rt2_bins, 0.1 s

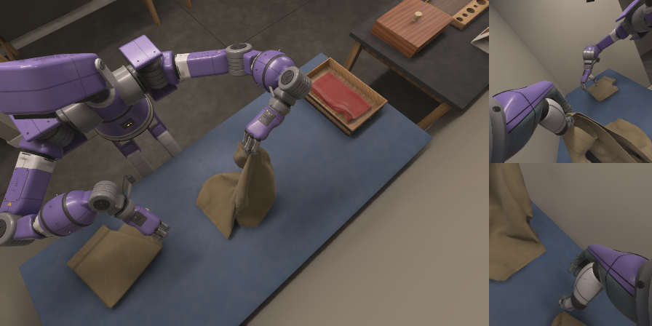R 475 -110 203, 0 0 -100, 96 27 0, 50, tips 15 15 124, 21 79 125, 4 80 125, -13 80 122. L 515 277 386, 5 -32 -95, -14 94 -32, 0, tips 12 -47 120, 18 -60 125, 4 -60 125, -13 -55 122. Base. Camera 778 65 1059, -32 22 -92, 62 78 -3

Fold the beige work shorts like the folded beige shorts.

0 128 128 128 128 128 128 122 128 128 128 128 128 128 128 128 128 128 128 128 127 126 141 124 126 132 254 128 128 128 128 128 128 128 128 128 128 128 128 128 128 128
